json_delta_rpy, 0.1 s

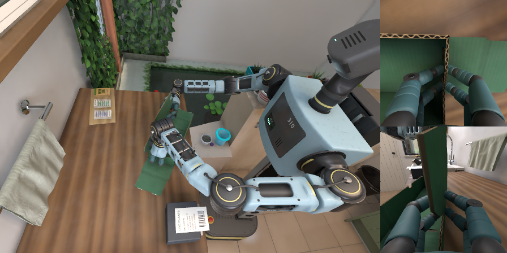R 515 -197 74, 22 97 -12, 98 -22 2, 0, tips 19 -8 131, 19 8 131, -19 8 130, -19 -7 131. L 525 6 19, 0 0 -100, 28 96 0, 0, tips 19 8 129, 19 -5 127, -19 -6 128, -19 7 128. Base. Camera 521 400 743, -14 -63 -76, -98 1 18

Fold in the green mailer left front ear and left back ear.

{"right": {"position": {"x": -0.3, "y": -2.2, "z": 1.8}, "grip": 0.01}, "left": {"thumb": {"thumb_x": 0.0, "thumb_y": -1.1, "thumb_z": -1.5}, "index": {"index_x": 0.0, "index_y": 1.6, "index_z": -1.1}, "middle": {"middle_x": 0.0, "middle_y": 1.5, "middle_z": -1.2}, "ring": {"ring_x": 0.0, "ring_y": -1.4, "ring_z": -1.1}}}
